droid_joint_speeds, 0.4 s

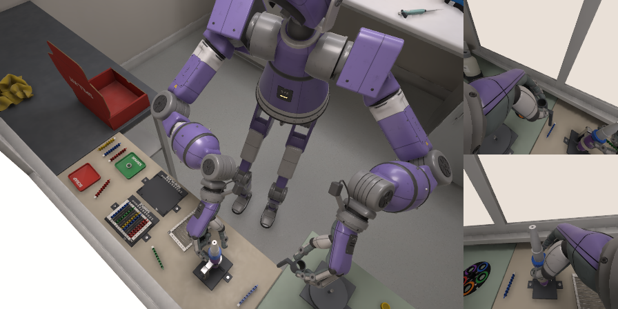R joints 68 24 -62 102 13 -71 108, 576 23 967, 29 56 -78, 89 -46 0, 26, tips 15 18 125, 15 75 126, 6 43 74, -10 40 66. L joints 50 55 -21 122 41 -71 87, 540 224 1078, 36 -55 -75, -84 -54 0, 20, tips 14 -30 124, 21 -65 125, 4 -65 126, -12 -60 122. Torso joints 477. Base. Camera 751 128 1737, -51 -22 -83, -45 89 4

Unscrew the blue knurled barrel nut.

[0.07, -0.85, -0.09, -0.64, -0.75, -1.40, 1.13, 0.73, 0.000, 0.000, 0.000, 0.000, 0.000, 0.000, 0.000, 0.000, 0.000, 0.000, 0.000, 0.000, 0.00, 0.00, 0.00, 0.00, 0.00, 0.00, 0.00, 0.95, 0.003, 0.008, 0.000, 0.000, -0.005, 0.001, 0.000, 0.000, 0.000, 0.000, 0.000, 0.000, -0.001, 0.000, 0.000, 0.000]
